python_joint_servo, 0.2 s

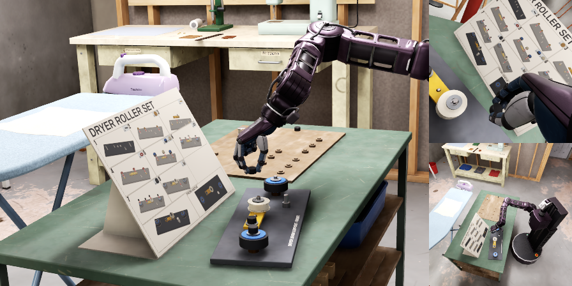R joints 105 27 -112 99 62 -67 88, 571 -59 111, 0 -1 -100, 99 -12 0, 13, tips 13 27 105, 20 52 106, 6 53 105, -8 35 47, -18 35 43. Torso joints 535. Base. Camera 784 1484 609, -8 -96 -27, -99 10 -5
arm.servo_j([1.835, 0.474, -1.963, 1.726, 1.091, -1.176, 1.531])
arm.gripper.move(0.013)
arm.move_thumb(0.013, 0.027, 0.105)
arm.move_index(0.020, 0.052, 0.106)
arm.move_middle(0.006, 0.053, 0.105)
arm.move_ring(-0.008, 0.035, 0.047)
arm.move_little(-0.018, 0.035, 0.043)
torso.move(0.535)
base.move(0.000, 0.000, 0.000)

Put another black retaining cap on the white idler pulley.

arm.servo_j([1.809, 0.375, -1.937, 1.671, 1.096, -1.155, 1.498])
arm.gripper.move(0.000)
arm.move_thumb(0.014, 0.037, 0.103)
arm.move_index(0.019, 0.046, 0.104)
arm.move_middle(0.006, 0.049, 0.104)
arm.move_ring(-0.008, 0.035, 0.048)
